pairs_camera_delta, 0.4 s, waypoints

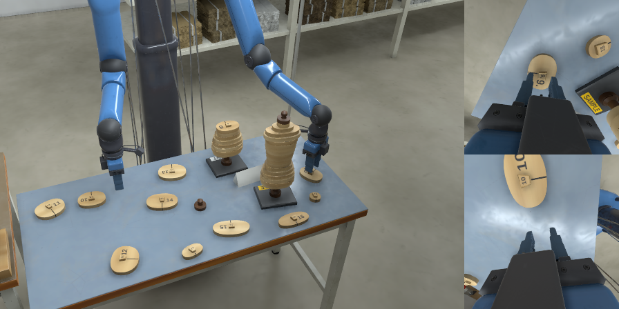R -395 97 1659, -2 78 62, -30 -60 74, 34. L 297 42 1773, -3 79 62, -64 46 -62, 34. Base. Camera 1166, 3 -79 -62

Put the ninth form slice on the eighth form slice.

R: position x=-14 y=+10 z=-2 rotation rx=-0.3 ry=-0.2 rz=+0.4 | L: position x=+0 y=+0 z=+0 | base forward=+0 left=+0 turn_left=+0.0
